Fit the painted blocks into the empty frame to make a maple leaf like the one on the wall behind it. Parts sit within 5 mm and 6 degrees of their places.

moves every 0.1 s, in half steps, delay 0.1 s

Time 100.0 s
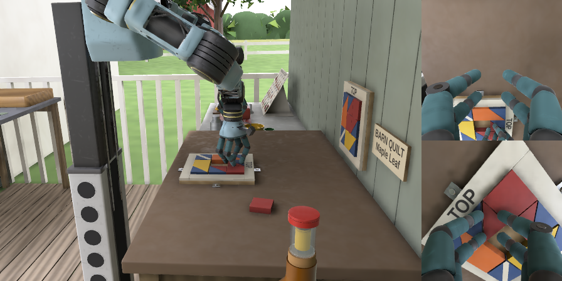C517 R515601526500600500422500437027t519477630i519520630m481520631r481480630e499516458 L519579586500600500599500488029t518523631i519477631m481477631r481523631e486496649

Rt500488500i500515500r500485500
Rt500498499i500511499r500488499
Rt500503499i500508499
R496500498t500504500
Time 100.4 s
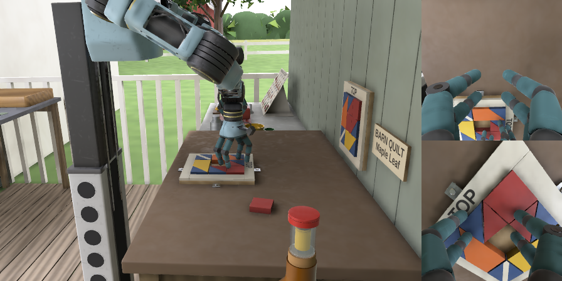C517 R515601526500600500422500437065t519458631i519540631m481537631r481460631e499515458 L519579586500600500599500488029t518523631i519477631m481477631r481523631e486496649

R496496498i500501500r500499500
R498486498i500496501r500502501
R500476496i500494501r500506501
R502470482500496500500
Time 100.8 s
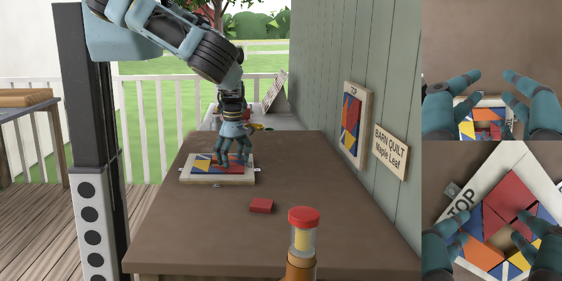C517 R515601526500600500422500437064t519462631i519543631m481537631r481457630e499515458 L519579586500600500599500488029t518523631i519477631m481477631r481523631e486496649

R505472461500490500500i500496500
R512480431500482500500r500503500
R518490404500476500500
R524496378500470502500r500501500
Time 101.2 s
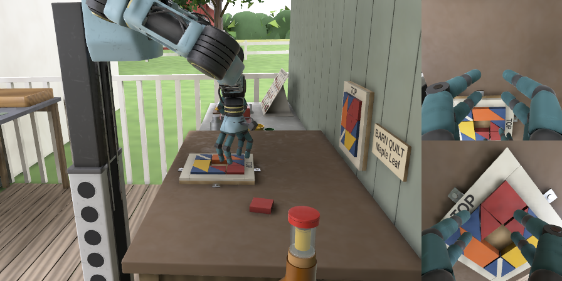C517 R516596521500600500425500433059t519462631i519538631m481537631r481462631e499512452 L519579587500600500599500488029t518523631i519477631m481477631r481523631e486496649

R528498363500466502500
R530500355500464500500
R530500353500462500500
R529500351500462500500e455458426
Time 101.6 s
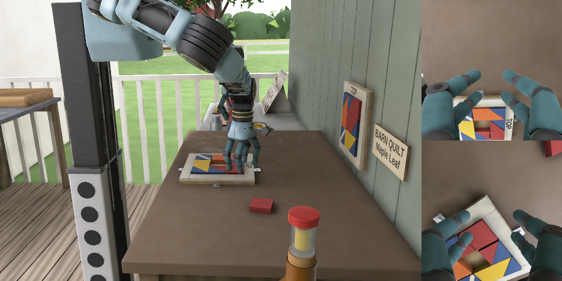C517 R520596503500600500437500422059t519462631i519537631m481537631r481463631e494506437 L519579586500600500599500488029t518523631i519477631m481477631r481523631e486496649

R530500353498462500500
R527502365498464500500
R522508380498468500500
R518514406500476500500
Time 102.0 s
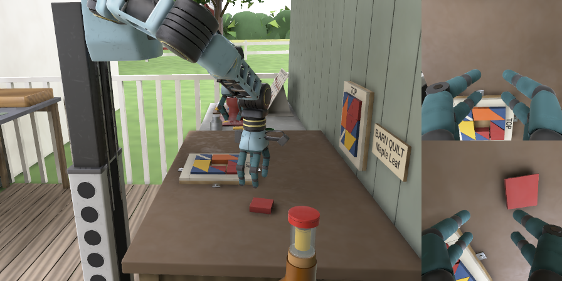C517 R526596478500600500455500411059t519462631i519537631m481537631r481463631e486500425 L519579586500600500599500488029t518523631i519477631m481477631r481523631e486496649

R512518433500484498500
R507514461500490498500
hold
hold
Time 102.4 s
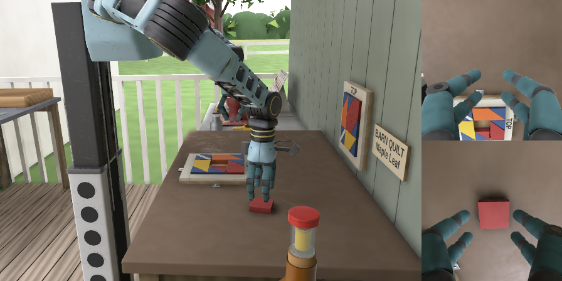C517 R529599462500600501468500405059t519462631i519537631m481537631r481463631e482499421 L519579586500600500599500488029t518523631i519477631m481477631r481523631e486496649

R498500500498500500500
hold
hold
hold
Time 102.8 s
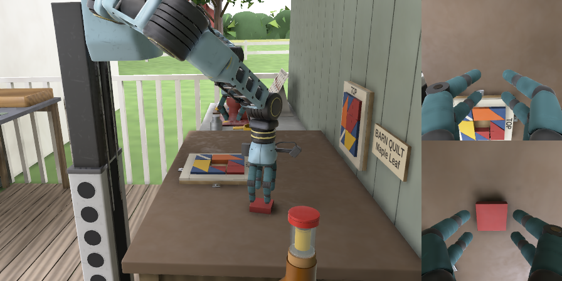C517 R529599462500600500469500405059t519462631i519537631m481537631r481463631e482499421 L519579586500600500599500488029t518523631i519477631m481477631r481523631e486496649

hold
hold
R498498502
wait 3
R496510500
R496520498
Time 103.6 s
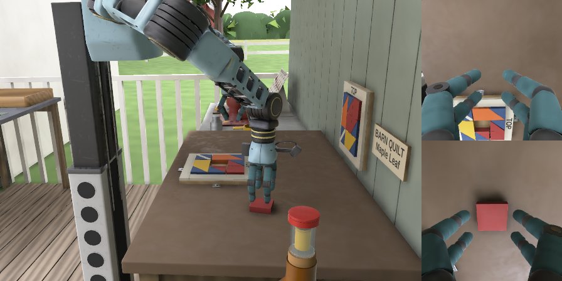C517 R529599462500600500469500405059t519462631i519537631m481537631r481463631e482499422 L519579586500600500599500488029t518523631i519477631m481477631r481523631e486496649

R496528498
R498528498
R498522500
R498516500
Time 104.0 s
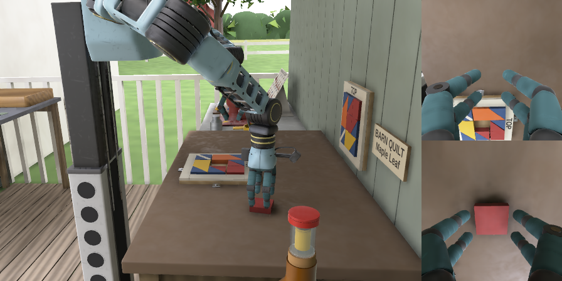C517 R529603462500600500469500405059t519462631i519537631m481537631r481463631e483501423 L519579586500600500599500488029t518523631i519477631m481477631r481523631e486496649

hold
R498504500
hold
hold
